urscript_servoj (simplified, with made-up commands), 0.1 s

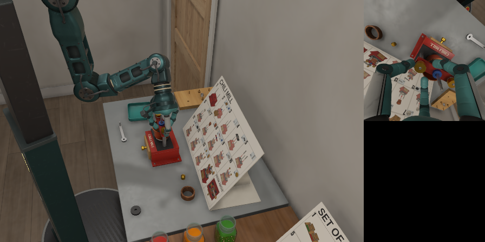R joints 32 -2 120 -40 -103 -118, 289 -212 161, 0 0 -100, 33 94 0, 45, tips 0 -32 153, 25 15 152, -26 15 152. Torso joints 829. Base. Camera -211 -985 1025, 45 59 -67, 81 -58 3
servoj([0.5592, -0.0354, 2.0936, -0.6988, -1.8037, -2.0528])
rq_move(178)
set_thumb([0.000, -0.032, 0.153])
set_index([0.025, 0.015, 0.152])
set_middle([-0.026, 0.015, 0.152])
set_torso([0.829])
set_base([0.000, 0.000, 0.0000])

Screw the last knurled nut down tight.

servoj([0.5885, -0.0181, 2.0705, -0.6906, -1.7874, -2.0696])
rq_move(179)
set_thumb([0.000, -0.030, 0.152])
set_index([0.026, 0.015, 0.153])
set_base([0.000, 0.000, -0.0001])
